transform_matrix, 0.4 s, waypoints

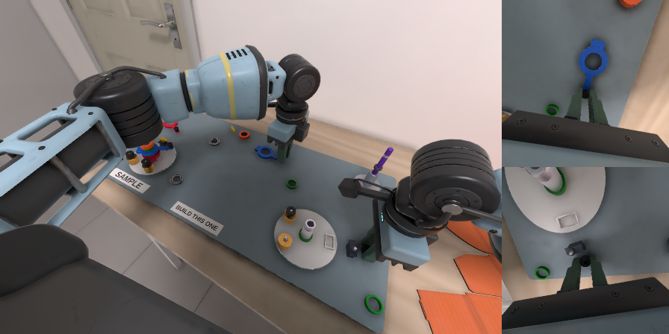R 438 -122 27, 0 1 -100, 100 4 0, 19. L 616 97 35, 0 0 -100, 97 -24 0, 13. Base. Head 22 47. Camera 217 30 413, 63 26 -73, 38 -93 0
right matrix: -0.044 0.999 0.000 0.438 0.999 0.044 0.005 -0.122 0.005 0.000 -1.000 0.027; gripper: 0.019
left matrix: 0.243 0.970 0.002 0.616 0.970 -0.243 0.002 0.097 0.002 0.001 -1.000 0.035; gripper: 0.013
base: 0.000 0.000 0.000
head: 0.386 0.821

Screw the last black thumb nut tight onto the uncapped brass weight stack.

right matrix: -0.165 0.986 -0.001 0.437 0.986 0.165 0.005 -0.120 0.005 0.000 -1.000 0.046; gripper: 0.009
left matrix: 0.243 0.970 0.002 0.616 0.970 -0.243 0.002 0.097 0.002 0.001 -1.000 0.030; gripper: 0.006
head: 0.383 0.821
